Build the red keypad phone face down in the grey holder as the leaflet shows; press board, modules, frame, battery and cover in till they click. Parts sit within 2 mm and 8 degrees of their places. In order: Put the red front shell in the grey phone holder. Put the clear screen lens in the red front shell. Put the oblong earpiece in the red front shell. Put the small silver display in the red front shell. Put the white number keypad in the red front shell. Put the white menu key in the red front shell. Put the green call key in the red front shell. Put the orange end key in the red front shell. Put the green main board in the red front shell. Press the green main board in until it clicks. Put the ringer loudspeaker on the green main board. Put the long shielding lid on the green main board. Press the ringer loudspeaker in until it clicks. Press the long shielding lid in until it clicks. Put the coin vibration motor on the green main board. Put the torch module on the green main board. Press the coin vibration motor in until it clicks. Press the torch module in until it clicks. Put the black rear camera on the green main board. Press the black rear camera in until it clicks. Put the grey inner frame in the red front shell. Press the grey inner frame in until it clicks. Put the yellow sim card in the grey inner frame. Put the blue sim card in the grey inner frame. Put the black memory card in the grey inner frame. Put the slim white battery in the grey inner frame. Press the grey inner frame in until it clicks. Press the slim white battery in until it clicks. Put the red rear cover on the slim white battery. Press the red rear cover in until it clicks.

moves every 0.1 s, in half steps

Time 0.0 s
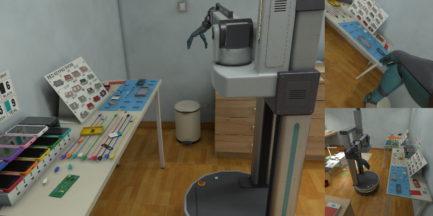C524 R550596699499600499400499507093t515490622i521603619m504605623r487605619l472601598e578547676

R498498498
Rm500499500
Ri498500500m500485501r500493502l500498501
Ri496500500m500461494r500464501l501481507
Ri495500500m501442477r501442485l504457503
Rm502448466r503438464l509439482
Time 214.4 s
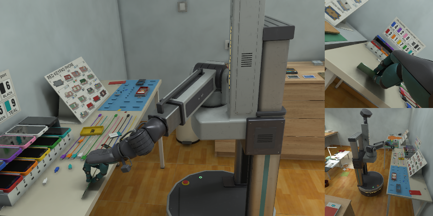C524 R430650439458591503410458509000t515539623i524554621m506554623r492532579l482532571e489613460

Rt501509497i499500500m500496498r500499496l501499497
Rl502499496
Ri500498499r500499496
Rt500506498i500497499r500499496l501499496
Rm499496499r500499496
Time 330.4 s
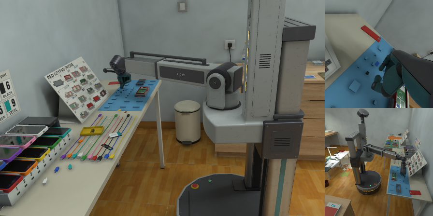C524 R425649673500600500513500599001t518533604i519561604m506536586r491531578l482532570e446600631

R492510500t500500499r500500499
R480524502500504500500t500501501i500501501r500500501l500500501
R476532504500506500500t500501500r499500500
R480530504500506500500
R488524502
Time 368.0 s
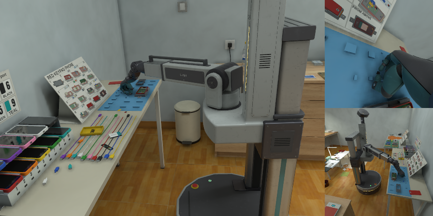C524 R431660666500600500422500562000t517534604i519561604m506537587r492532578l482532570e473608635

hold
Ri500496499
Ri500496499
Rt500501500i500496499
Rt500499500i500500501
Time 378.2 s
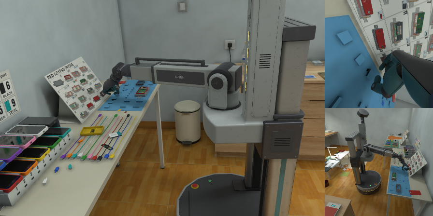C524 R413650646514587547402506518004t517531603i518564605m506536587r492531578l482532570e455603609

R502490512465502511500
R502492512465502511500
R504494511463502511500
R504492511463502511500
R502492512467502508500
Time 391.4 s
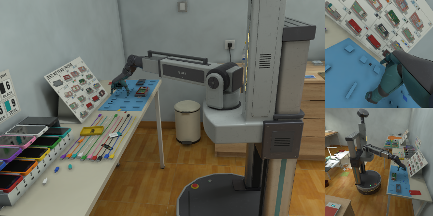C524 R421647644498600500402498517056t515496622i515598620m506536587r491531578l482532570e469598627

R430510505t500510496i500491499
R460528504500500498500t500511489i500490492
R488528500t500510487i500489487
R498516498t501509488i501489485
Rt501509492i501490490
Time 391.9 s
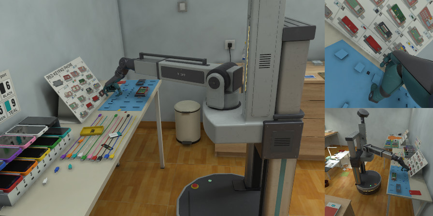C524 R412652644500600500401500517031t516513610i515581610m506536587r491531578l482532570e459602628

R500500500t501509495i501490495
Rt501510497i501490499
Rt501510498i501490499
Rt501511499i501490499
Rt501509500i501495500
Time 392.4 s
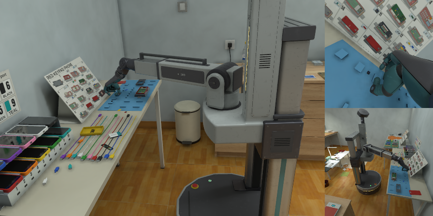C524 R412652644500600500401500517008t517528604i518566605m506536587r491531578l482532570e460602628

Rt500506500i500496500
Rt500496499i501498499m500500499r500500499l501500500
Rt500494500i500499500m500500501r500500499
Rt500498500i500499500m500500501r500499500
Rt500503500m500500501r500499500
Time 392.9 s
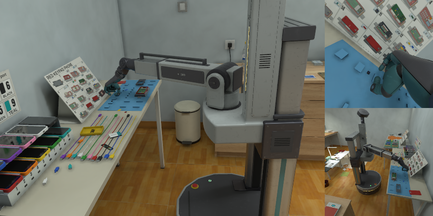C524 R412652644500600500401500517006t518528604i518562605m506536587r492531578l482532570e460602628

Rr499500500
Rt500501499i500498499m500500499r500500499
Rt500503499i501496498m500499497r500500497l501500498
Rt500502500i500500499m500500499r500500499l500501501
Rt500502500i500499500l500501500
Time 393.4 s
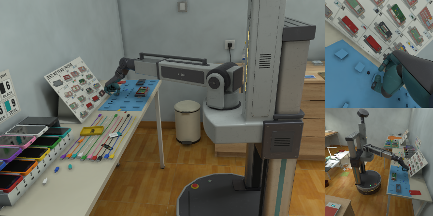C524 R412652644500600500401500517000t518533603i519560603m506536585r491531577l482532569e460602628

Rt500500501i500502501m500501502r500500501l500501502
hold
hold
R498514488502498500500
R496526478502496500500
R496528478500496500500
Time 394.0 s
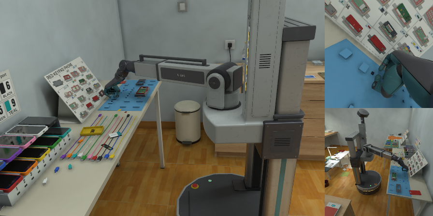C524 R411655641500600501401500515000t518534604i519561604m506537587r491531578l482533570e459604626

R497526486500496500500
R499522494
R498518498
hold
R500504500
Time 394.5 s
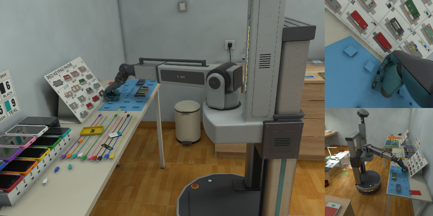C524 R411660640500600501401500514000t518534604i519561604m506537587r491531578l482533570e459608625

Rt500502500i500498500
Rt500505500i500495499
hold
Rt500504500i501495499
Rt500501500i500499500
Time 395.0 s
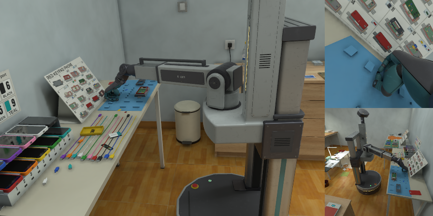C524 R411660640500600501401500514000t517538605i519557604m507537587r491531578l482533570e459609625

Rt500500498i500498499m500499498r500500498l501500499
Rt501501497i501497498m500498496r500499496l501499496
R498500500i501497498m500498496l502499496
Rt501504499i501496498m500498496r500499496l502499496
R498498500t500503499m500498496r500499496l502500496
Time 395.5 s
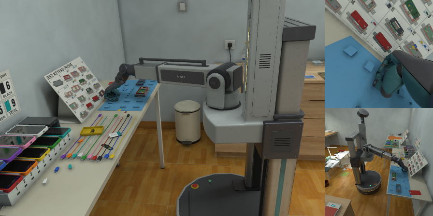C524 R411660640500600501401500514000t518538603i520556603m507534582r492530574l483531566e459608625

Rm500498496r500499496l501499496
R500496500t500504498m500499496r500499496l501499496
R500494500m500499496r500499496l500500497
R498490502i500496498m500499496r500499496
R500486508m500499496r500499496l500500498
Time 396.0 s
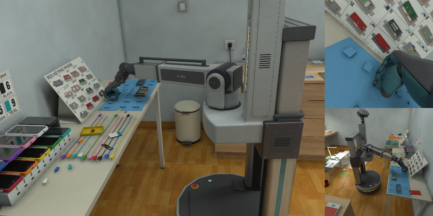C524 R411658641500600501401500514000t518538604i519555603m507532576r492529569l483531560e459607625

R501482518
R502478522
R501486514m500501498r500501498
hold
hold
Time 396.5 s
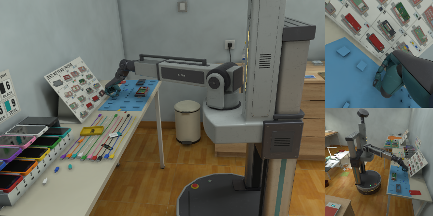C524 R412654644500600501401500514000t518538604i519555603m507533573r492529567l483530559e459604629

R505470505r500500497
R515446513
R541458535500502500500
R567484554
R577496565498502498500
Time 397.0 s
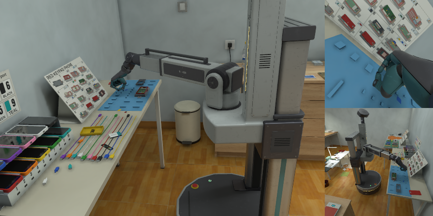C524 R423646653500600500401500514000t518538604i519555603m507533573r492529566l483530558e468597634

R580502566
R580502566500504498500
R582500566
R580500566
R578500567500502500500
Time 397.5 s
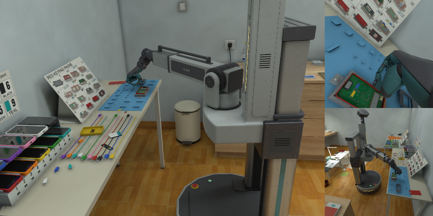C524 R445646672500600500401500517000t518538604i519555603m507533573r492529566l483530558e486597649

R576502565
R570508558500502498500
R546522536
R517534513502502498500
R502526502
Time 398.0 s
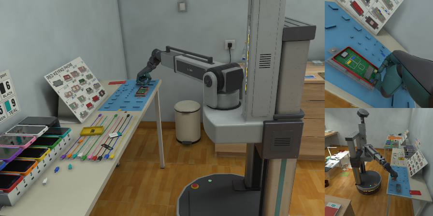C524 R458652682500600500402500518000t518538604i519555603m507533573r492529566l483530558e499601660

hold
hold
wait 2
R498506498
R500512498
R500508498500498500500
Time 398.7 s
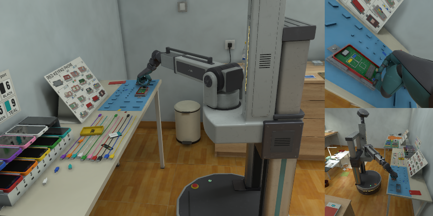C524 R458653682500600500402500518000t518538604i519555603m507533573r492529566l483530558e499603659

Ri501497499
Rt500501499i500499499r500500499
Rt500499500i500501500r500500501l501500500
Rr499500500l500500499
Rt500498500i500501500r500500499l499500500
